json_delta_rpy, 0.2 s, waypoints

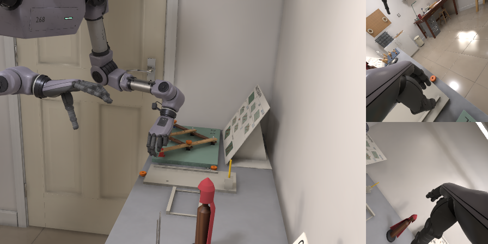R 351 -150 346, 70 8 -71, 60 48 64, 96, tips 15 -12 123, 26 105 124, 5 106 125, -16 106 122, -40 102 103. L 310 276 79, 0 1 -100, -5 100 1, 31, tips 15 -24 124, 23 -70 125, 5 -70 125, -11 -40 66, -27 -38 59. Base. Camera 1070 -998 690, -43 85 -31, 88 47 6

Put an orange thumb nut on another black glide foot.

{"right": {"position": {"x": 0.0, "y": 0.4, "z": 0.0}, "rotation": {"roll": 0.1, "pitch": 0.0, "yaw": 0.1}, "index": {"index_x": 0.0, "index_y": -0.1, "index_z": 0.0}, "middle": {"middle_x": 0.0, "middle_y": -0.1, "middle_z": 0.0}, "ring": {"ring_x": 0.0, "ring_y": -0.1, "ring_z": 0.0}}, "left": {"position": {"x": -7.9, "y": -49.6, "z": -8.0}, "rotation": {"roll": 0.0, "pitch": 0.0, "yaw": 2.0}, "grip": 0.32, "thumb": {"thumb_x": -0.1, "thumb_y": -0.1, "thumb_z": 0.0}, "index": {"index_x": 0.1, "index_y": 0.0, "index_z": 0.0}, "ring": {"ring_x": -0.2, "ring_y": 0.0, "ring_z": -0.7}, "little": {"little_x": -0.3, "little_y": 0.0, "little_z": -0.4}}, "base": {"forward": 0.1, "left": -0.1, "turn_left": 0.0}}
